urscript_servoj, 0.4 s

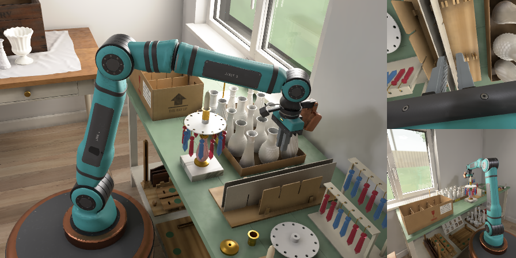R joints 40 8 89 1 83 -30, 581 -442 213, 0 1 -100, 18 98 1, 16. Base. Camera -269 -1169 962, 47 69 -55, 85 -53 6
servoj([0.7068, 0.1440, 1.5492, 0.0096, 1.4475, -0.5246])
rq_move(219)
set_base([0.000, 0.000, 0.0000])

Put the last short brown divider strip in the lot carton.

servoj([0.8001, 0.2401, 1.4367, 0.0018, 1.4611, -0.6257])
